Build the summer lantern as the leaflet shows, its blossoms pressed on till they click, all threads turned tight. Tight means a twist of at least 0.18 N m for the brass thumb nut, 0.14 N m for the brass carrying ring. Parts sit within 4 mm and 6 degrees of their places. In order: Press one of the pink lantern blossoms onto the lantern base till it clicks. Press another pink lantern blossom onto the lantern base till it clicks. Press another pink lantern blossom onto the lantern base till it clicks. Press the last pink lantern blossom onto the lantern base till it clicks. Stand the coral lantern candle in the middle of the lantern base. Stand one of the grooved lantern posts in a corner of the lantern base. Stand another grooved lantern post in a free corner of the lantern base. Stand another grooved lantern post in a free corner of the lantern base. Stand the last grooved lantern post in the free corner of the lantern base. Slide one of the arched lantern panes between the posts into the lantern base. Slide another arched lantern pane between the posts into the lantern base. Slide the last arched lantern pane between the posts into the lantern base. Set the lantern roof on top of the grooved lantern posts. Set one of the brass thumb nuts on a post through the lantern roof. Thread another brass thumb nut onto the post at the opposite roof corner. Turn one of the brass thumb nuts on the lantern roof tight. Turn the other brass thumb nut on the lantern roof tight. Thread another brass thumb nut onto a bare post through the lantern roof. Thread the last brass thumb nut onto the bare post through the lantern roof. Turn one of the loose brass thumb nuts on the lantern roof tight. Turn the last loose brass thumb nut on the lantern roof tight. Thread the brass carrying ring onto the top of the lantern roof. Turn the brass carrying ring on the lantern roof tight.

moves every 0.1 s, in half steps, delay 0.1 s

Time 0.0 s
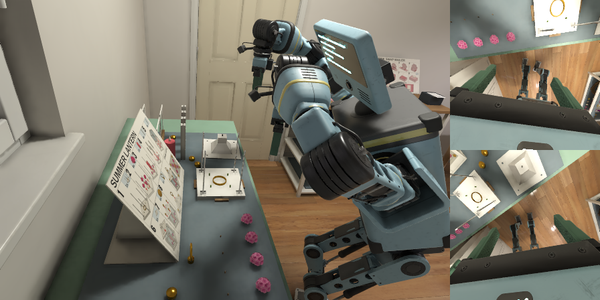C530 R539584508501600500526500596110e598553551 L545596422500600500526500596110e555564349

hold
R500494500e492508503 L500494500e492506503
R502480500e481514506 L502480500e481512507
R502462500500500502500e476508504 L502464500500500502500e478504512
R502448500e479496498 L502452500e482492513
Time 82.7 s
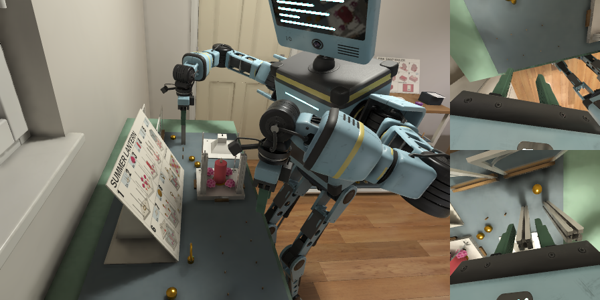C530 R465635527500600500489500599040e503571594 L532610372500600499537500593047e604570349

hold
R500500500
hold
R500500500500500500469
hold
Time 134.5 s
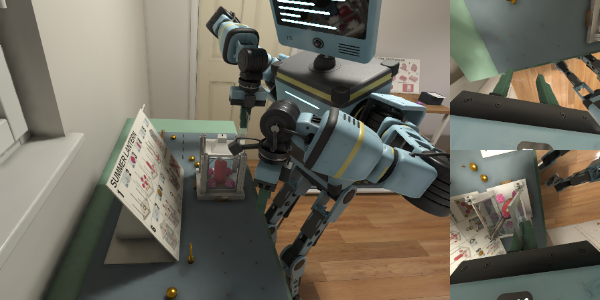C530 R525601456500600500599500511002e500530527 L532610372500600499537500593047e604569349

R500586500
R500586500
R500584500
R500576500
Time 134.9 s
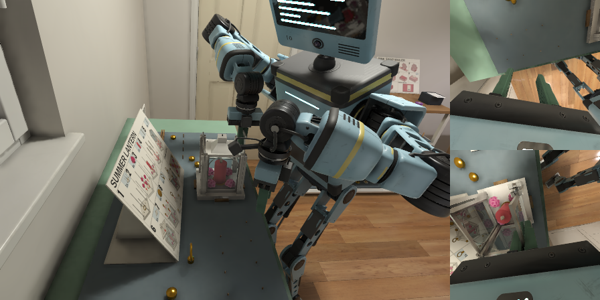C530 R525619456501600500599499511002e497536522 L532610372500600499537500593047e604569349

R500558500e494520481
R500538500
R500524500
R500516500
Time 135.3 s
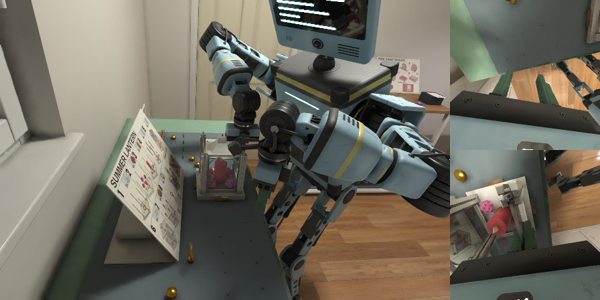C530 R525632456501600500599499511002e495542518 L532610372500600499537500593047e604569349

R500516502
hold
hold
hold
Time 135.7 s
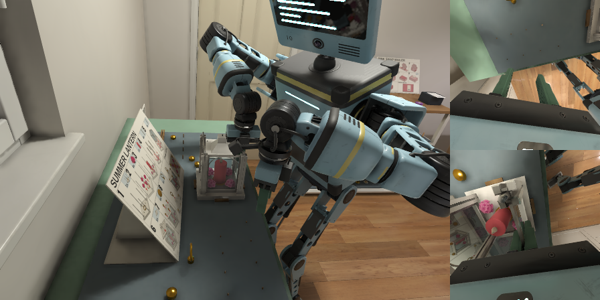C530 R525632455500600500599500511002e496542517 L532610372500600499537500593047e604569349

R500504502500498500500
R500496502
R500494502
hold
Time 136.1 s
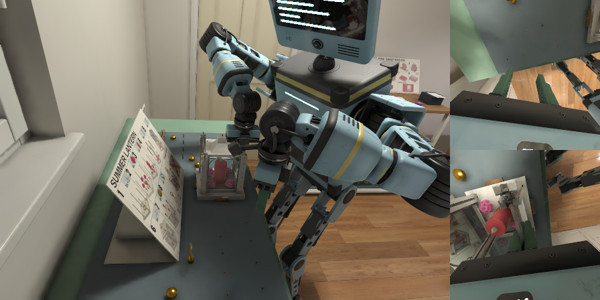C530 R525632456500600500599500511002e495542518 L532610372500600500537500593047e604570349

R500504500
R500512500
R500512500
R500514500
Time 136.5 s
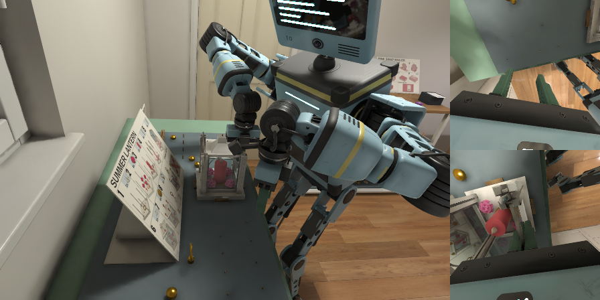C530 R525632456500600500599500511002e495542518 L532610372500600499537501593047e604569349

hold
hold
R500500498
hold
hold
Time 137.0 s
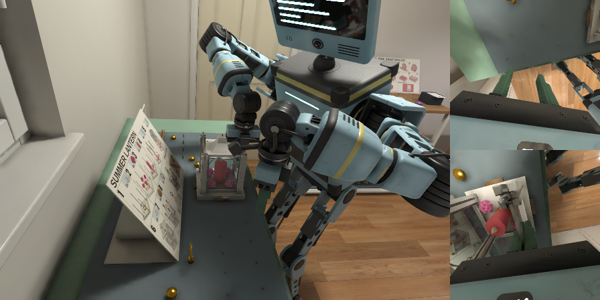C530 R525632455500600500599500511002e495542517 L532610372500600500537500593047e604570349

hold
hold
R500500500500500500518
hold
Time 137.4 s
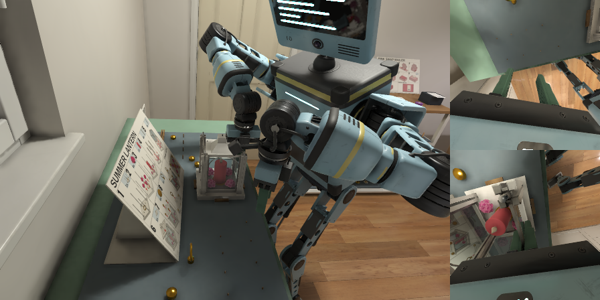C530 R525632455500600500599500511002e495542517 L532610372500600499537500593047e604569349

hold
hold
R500498502
R500488502
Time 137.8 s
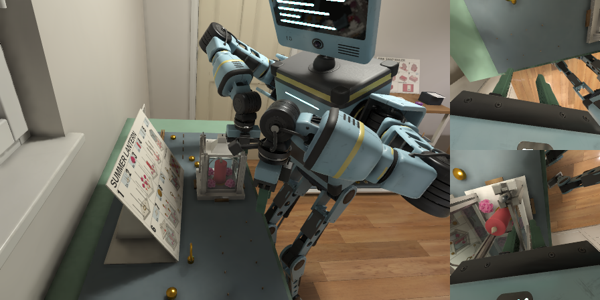C530 R525632455500600500599500512020e495542517 L532610372500600499537500593047e604569349

R500470500
R500444500
R500424502
R497414505
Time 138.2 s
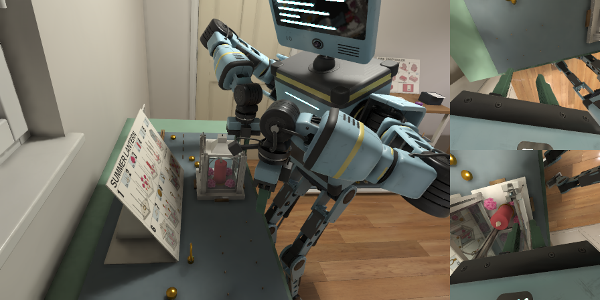C530 R525623456500600500599500512020e496539520 L532610372500600500537500593047e604569349

R486416511e511468539
R458438528e500482557
R435466544e489500573
R421490555e483516576
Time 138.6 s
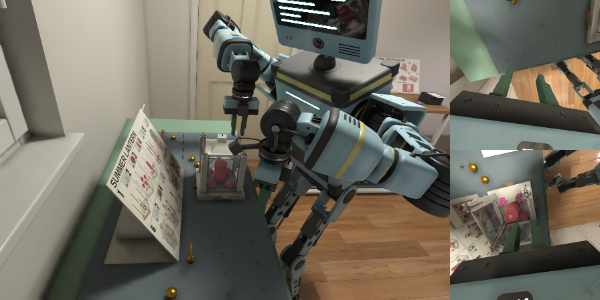C530 R519608460500600500599500512020e498533530 L532610372500600500537500593047e604569349

R415504560e483524576
R415508560e485528574
R415510560e490528571
R417510558e494528566
